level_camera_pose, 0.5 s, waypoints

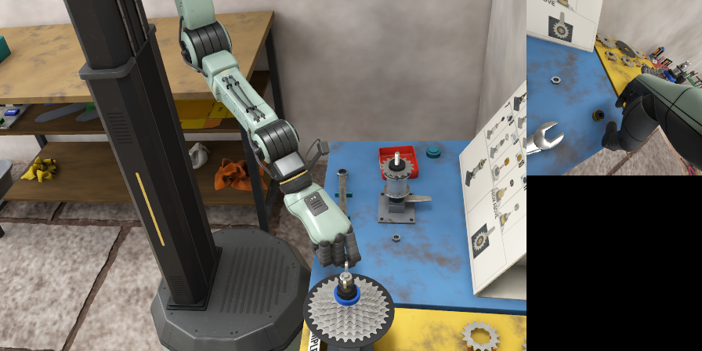R 26 823 744, 2 100 -3, 53 -4 -85, 22, tips 22 28 129, 22 85 130, 8 52 89, -13 48 80. Base. Camera 1679, -9 62 78, 99 14 0
R507706436502600497553496415022t500500500i500500500m500500500r500500500 B500500500

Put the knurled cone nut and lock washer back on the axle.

R511714439502600497553496415020t500500499m500500499
